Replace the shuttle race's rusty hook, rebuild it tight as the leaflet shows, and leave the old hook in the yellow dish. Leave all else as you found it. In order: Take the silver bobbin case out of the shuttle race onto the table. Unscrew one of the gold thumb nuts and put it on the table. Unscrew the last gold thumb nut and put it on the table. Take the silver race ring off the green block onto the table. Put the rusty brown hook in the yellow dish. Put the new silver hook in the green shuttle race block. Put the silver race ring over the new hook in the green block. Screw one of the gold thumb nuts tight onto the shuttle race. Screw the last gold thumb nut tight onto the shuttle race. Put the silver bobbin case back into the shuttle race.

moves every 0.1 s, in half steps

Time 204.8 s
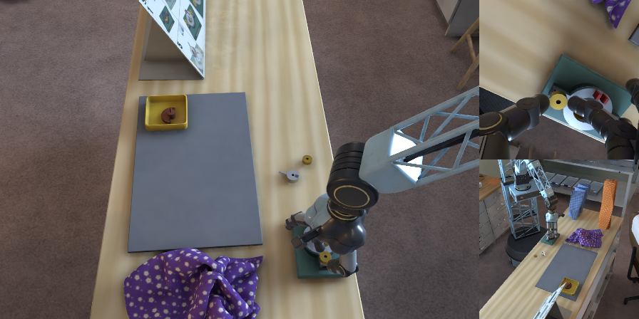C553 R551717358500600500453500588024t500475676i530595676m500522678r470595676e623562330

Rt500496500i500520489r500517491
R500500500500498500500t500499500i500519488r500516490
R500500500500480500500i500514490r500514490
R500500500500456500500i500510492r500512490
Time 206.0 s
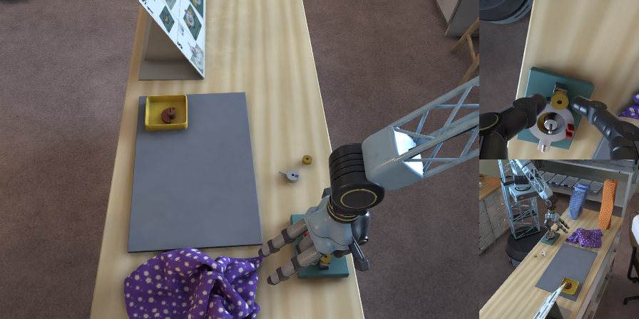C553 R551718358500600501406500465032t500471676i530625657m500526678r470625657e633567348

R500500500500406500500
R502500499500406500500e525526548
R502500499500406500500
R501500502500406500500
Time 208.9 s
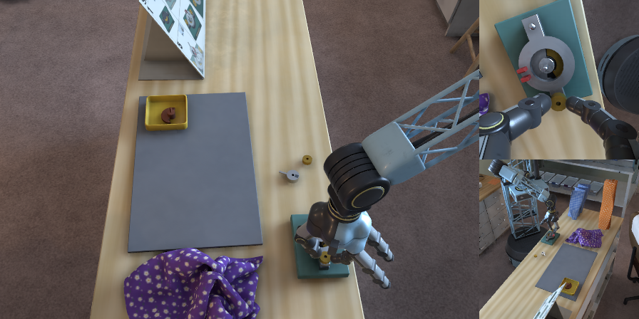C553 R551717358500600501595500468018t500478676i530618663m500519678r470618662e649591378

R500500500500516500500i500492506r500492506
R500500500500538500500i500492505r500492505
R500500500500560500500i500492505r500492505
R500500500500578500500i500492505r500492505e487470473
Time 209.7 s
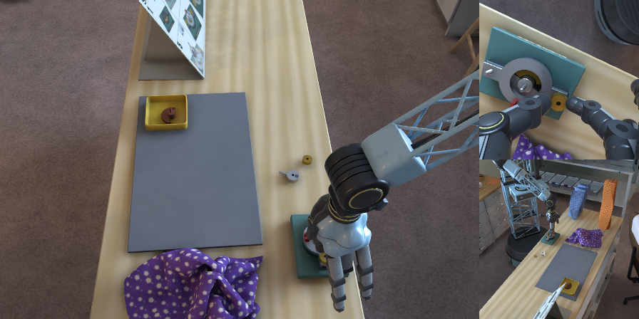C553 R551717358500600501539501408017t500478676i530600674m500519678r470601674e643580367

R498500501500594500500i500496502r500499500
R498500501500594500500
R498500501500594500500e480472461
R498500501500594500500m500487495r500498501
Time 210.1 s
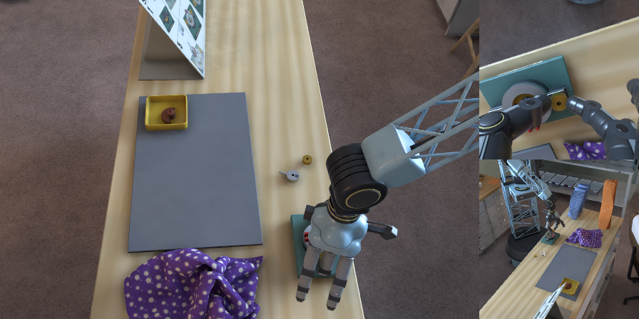C553 R551717358500600501460501408017t500478675i530595676m500519678r470598675e638573358

R499500503500594500500
R499500503500594500500
R499500503500596500500e478480462
R499500503500598500500
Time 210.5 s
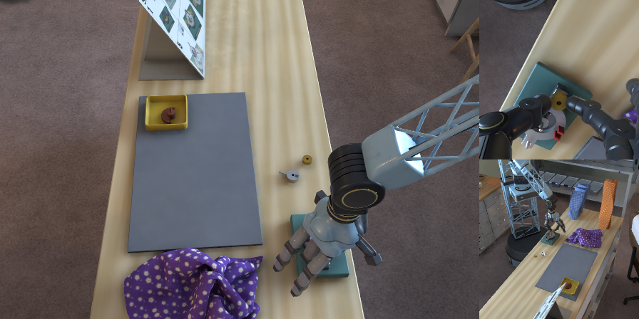C553 R551717358500600500409500457017t500479675i530595676m500519678r470597676e633568349

R501502502500598500500
R501500502500598500500
R501500502500598500500e478486462
R501500502502598499500
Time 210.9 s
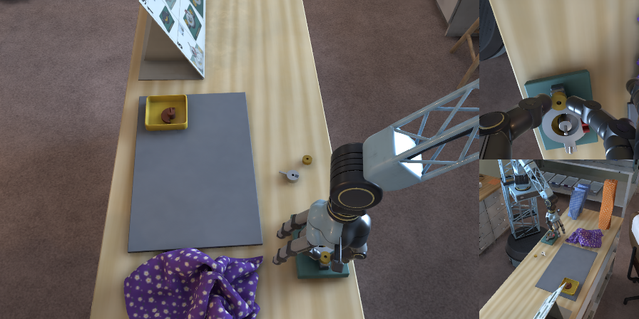C553 R551717358500600500405500531017t500479675i530595676m500519678r470596676e628564340

R502502503502598499500
R502502503500590500500
R502500503500574500500
R501500502500550500500
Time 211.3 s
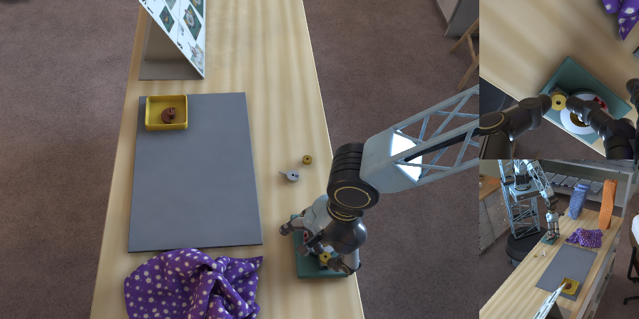C553 R551717358500600500444500583017t500478676i530595676m500519677r470596676e623562332

R501502502500522500500
R503502501500506500500
hold
hold
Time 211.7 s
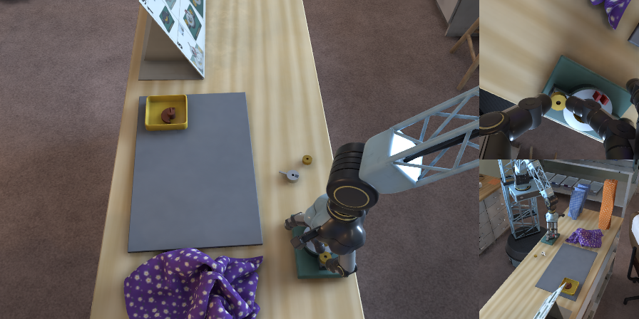C553 R551717358500600500454500589017t500478676i530595676m500519677r470596676e623562331

Rt500505499m500493498
Rt500501500m500499500
Rt500499500m500501500
hold
Rt500499500m500501500
Rt500499500
Rt500495500m500504500
R500500500t500494500i500514492m500506500r500514492
Ri500517491m500506500r500520488
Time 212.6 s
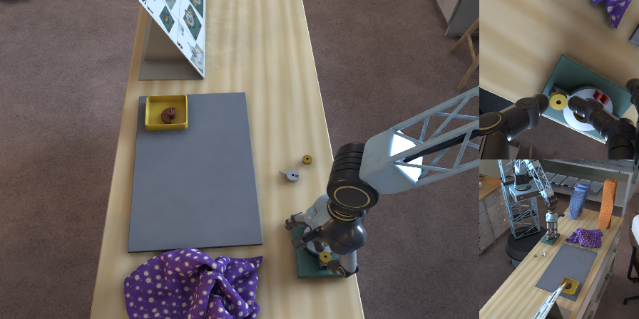C553 R551718358500600500454500589024t500474676i530595676m500522678r470597676e623562331

Rt500498500i500517490m500503500r500520487
Ri500516489r500515489
Ri500513490r500510492
R500500500500488500500i500511491r500507494
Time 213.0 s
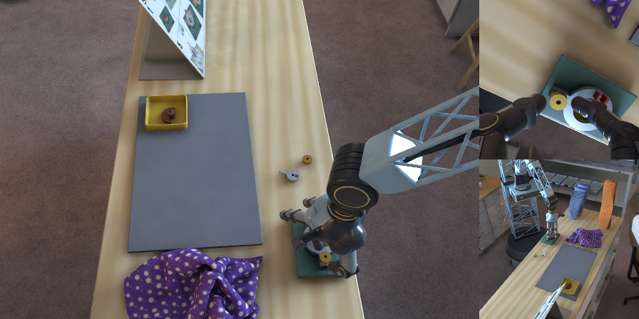C553 R551718358500600500453500588032t500471676i530616664m500526678r470619662e623562331

R500500500500466500500e511504519
R501500502500442500500r500502498
R501500502500418500500
R499500498500404500500r500501499
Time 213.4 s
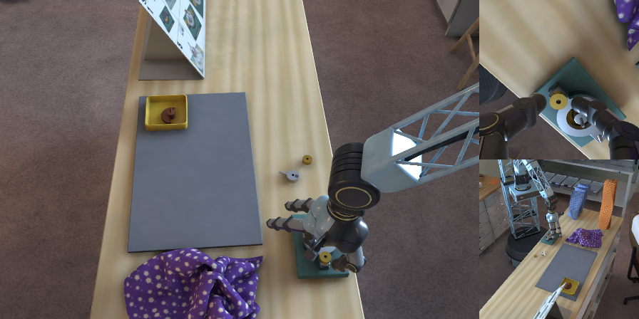C553 R551718358500600501427500569032t500471676i530624657m500526678r470624658e626563336

R499500498500402500500
R500500500500402500500e526516545
R500500500500402500500
R501500502500404500500
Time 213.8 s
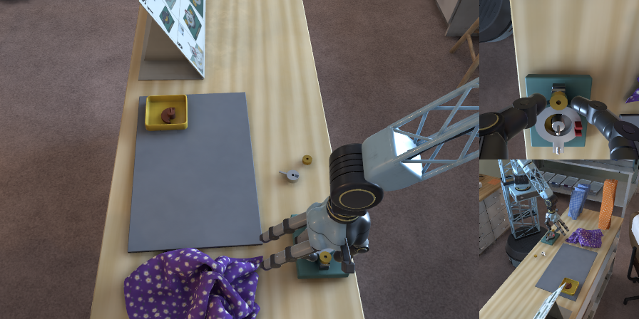C553 R551718358500600501400500491032t500471676i530624657m500526678r470625657e631566345

R500500500500404500500
R500500500500404500500
R502500499500404500500e525524548
R502500499500406500500
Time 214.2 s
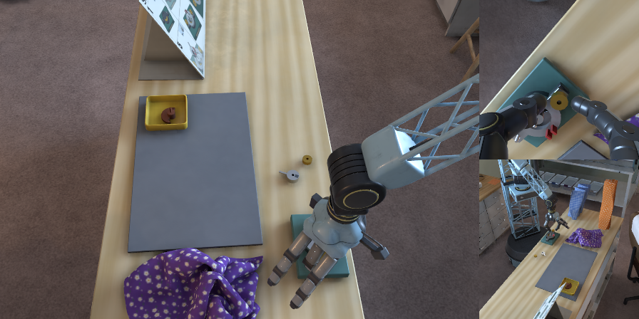C553 R551718358500600501433501426032t500471676i530624657m500526678r470625657e636570354

R501500502500408500500
R500500500500408500500
R500500500500408500500
R500500500500410500500e522534543
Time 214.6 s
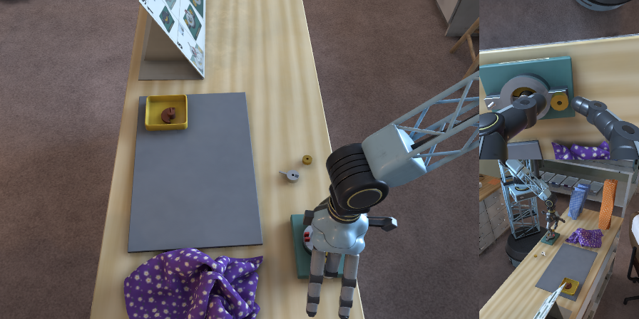C553 R551717358500600501497501400032t500471676i530624657m500526678r470625657e641576363

R500500500500410500500
R500500500500412500500
R500500500500412500500
R500502500500412500500e517540539
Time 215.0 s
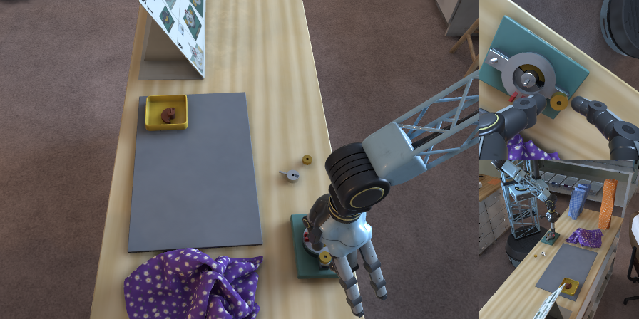C553 R551717358500600501561501421032t500471676i530624657m500526678r470625657e646583372

R500502500500418500500
R500500500500432500500
R500500500500456500500
R502500499500482500500
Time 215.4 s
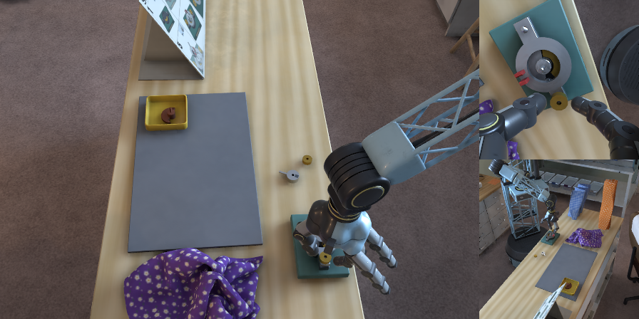C553 R551717358500600501592501460032t500471676i530624657m500526678r470625657e648590377

hold
hold
R500500500500500500500
hold
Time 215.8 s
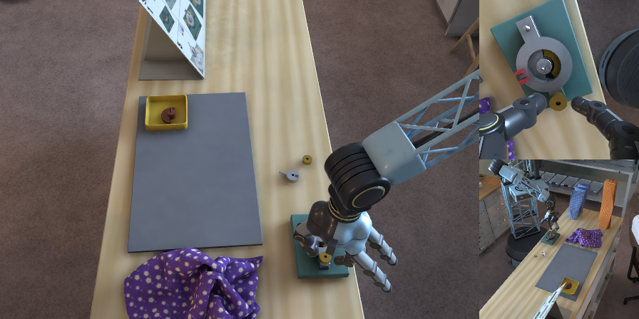C553 R551718358500600501593501462032t500471676i530624657m500526678r470625657e649590377

hold
Rt500504500m500497500
Rt500506500m500495500
hold
Rt500505500m500495500
Rt500502500m500495500
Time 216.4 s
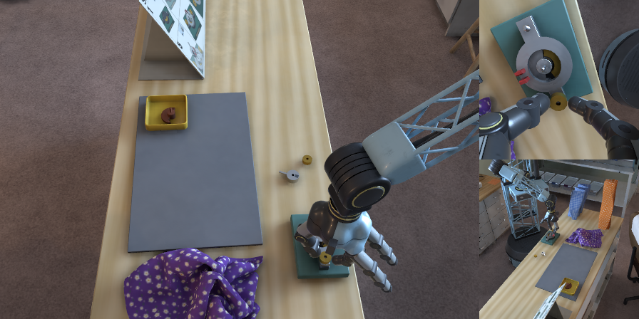C553 R551718358500600501592501462023t500476676i530624657m500522678r470625657e649590377

R500500500t500500499m500495500
Rt500502500m500499500
Rt500505498i500498502m500495498r500498502
Rt500509497i500493506m500490496r500494505
Rt500510497m500487495r500493506
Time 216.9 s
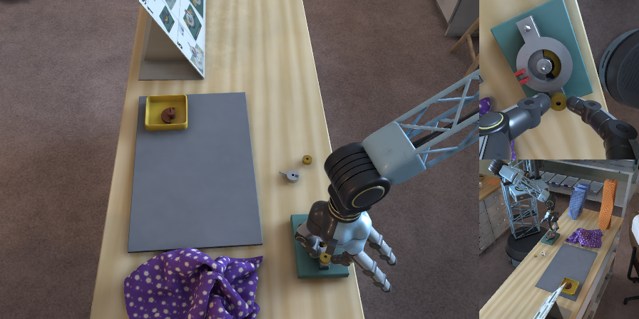C553 R551718358500600501592501462019t500477676i530623659m500519678r470623658e649590377

Ri500492506r500492506
Ri500492506r500492506
R500500500500514500500i500492506r500492506
R500500500500536500500i500492505r500492505
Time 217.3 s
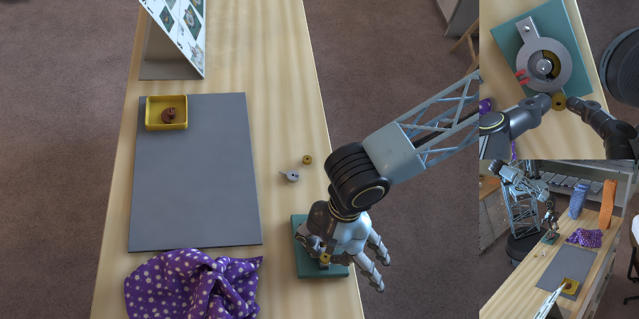C553 R551718358500600501591501458018t500478676i530613666m500519678r470613666e648589377

R500500500500558500500i500492505r500492505e489480481
R500500500500576500500i500492505r500492505
R500500500500586500500i500492505r500492505
R500500500500590500500i500492505r500492505e480468465
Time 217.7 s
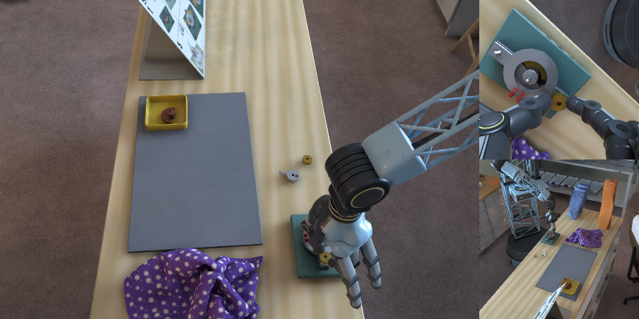C553 R551718358499600501563501423018t500478676i530605671m500519678r470605671e645583371

R500500500500590500500i500494503r500492504
R500500500500590500500
R498500501500592500500
R498500501500592500500i500498500m500487495r500497501e479476463
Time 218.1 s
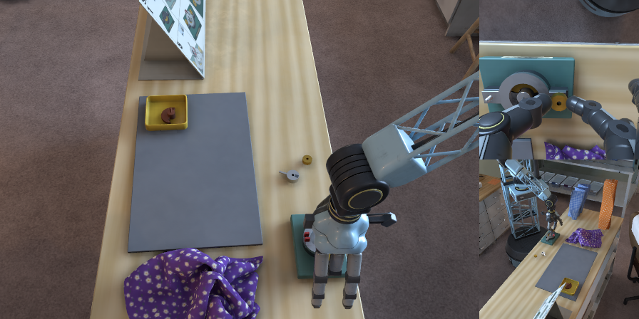C553 R551718358500600501491501400018t500479676i530597675m500520678r470596675e641576362

R498500501500592500500
R498500501500592500500i500497501
R498500501500594500500
R499500503500596500500
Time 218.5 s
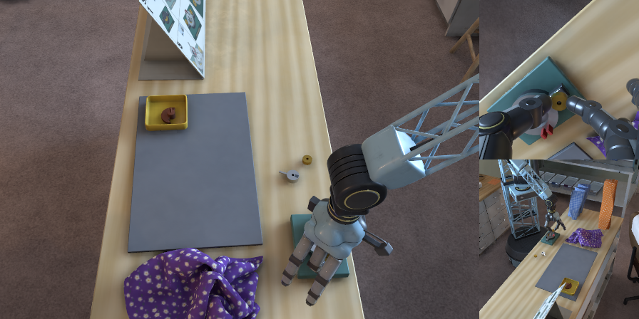C553 R551718358500600501428501430017t500479676i530595676m500519678r470594676e636570353

R499500503500596500500e477480463
R499500503500598500500
R499502503500598500500
R499500503500596500500
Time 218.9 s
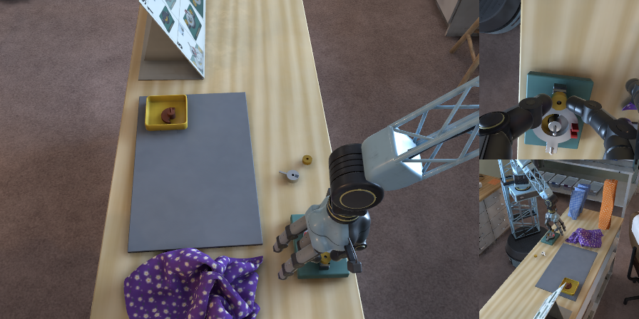C553 R551718358500600501401500488017t500479676i530594676m500519678r470594676e630566344

R501500502500596500500
R501502502500598500500e479488463
R502502503500600500500
R502502503500590500500
